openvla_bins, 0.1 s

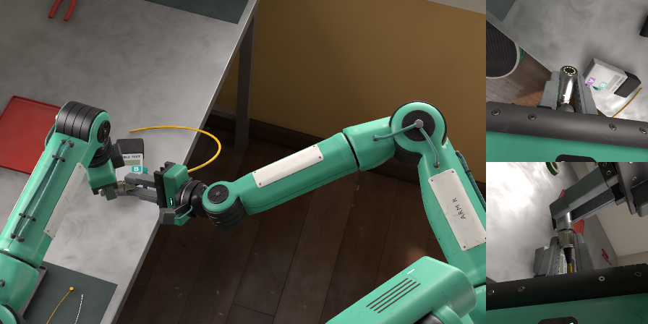R -215 44 1439, -87 -18 45, -8 -86 -50, 19. L -260 50 1427, 6 54 84, -30 -79 53, 22. Camera 1345, 4 -57 -82

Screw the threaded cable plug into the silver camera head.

128 128 128 110 131 124 22 128 128 128 128 128 128 0
